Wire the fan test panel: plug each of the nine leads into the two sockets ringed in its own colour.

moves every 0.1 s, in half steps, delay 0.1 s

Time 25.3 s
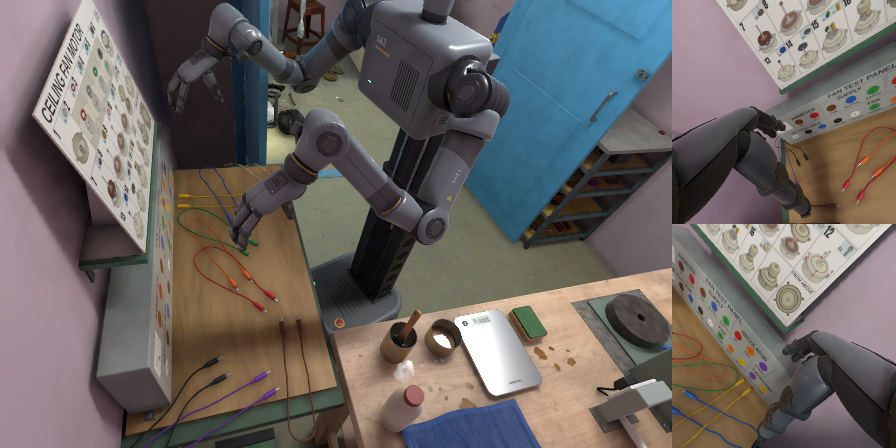C548 R429646478500600500416500446096t517487622i529606624m506607625r482607621e496651546 L486641371500600500584500554096t517513622i529394623m506393625r482393621e575649394

hold
Lm500502500
Lm500519499r501511502
Lm500544486r504542495
Li500501500m500555464r505563468
Lm500541458r504551450
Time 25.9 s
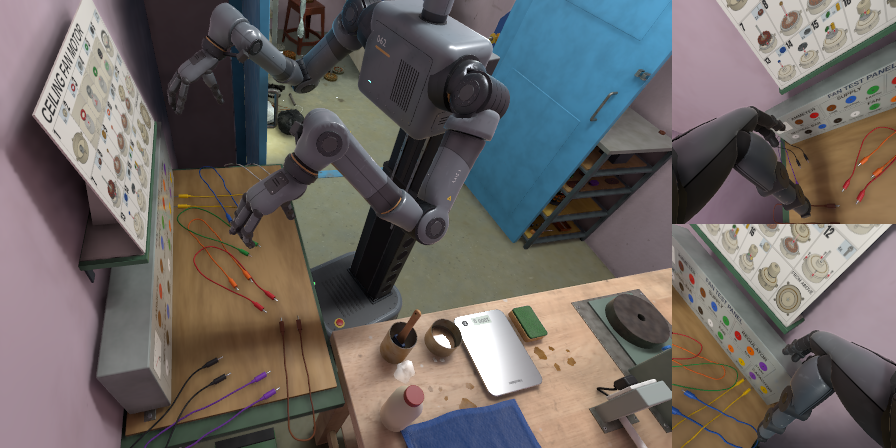C548 R429646478500600500416500446096t517487622i529606624m506607625r482607621e496651546 L486640371500600500584500554080t517513622i529395624m506439609r486438613e575649394

Lm500517470r501523457
Lm500504487
Lm500501494r500501493
Lm500500495r500499495
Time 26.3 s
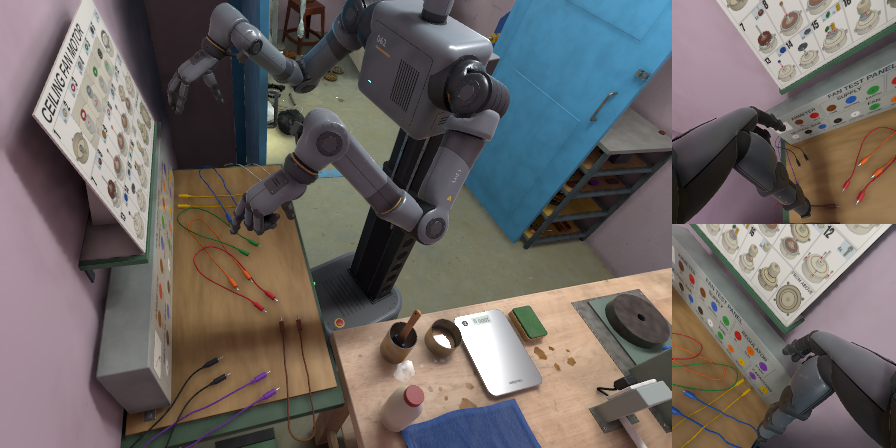C548 R429646478500600500416500446096t517487622i529606624m506607625r482607621e496651546 L486640371500600500584500554071t517513622i529395624m506456578r487461570e575649394

Rm500498500
Rm500481499r501490501
Rm500456486r504458495
Ri500499500m500445464r505437468
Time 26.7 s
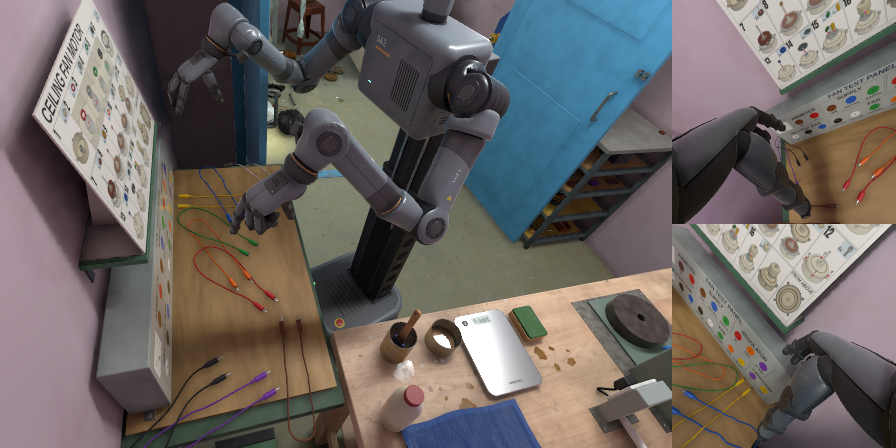C548 R429646478500600500416500446091t517487622i529606624m506584622r484590622e496651546 L486640371500600500584500554071t517513622i529395624m506456575r487460567e575649394

Rm500459458r503450449
Rm500482470r501478455
hold
Rm500499494r500500492
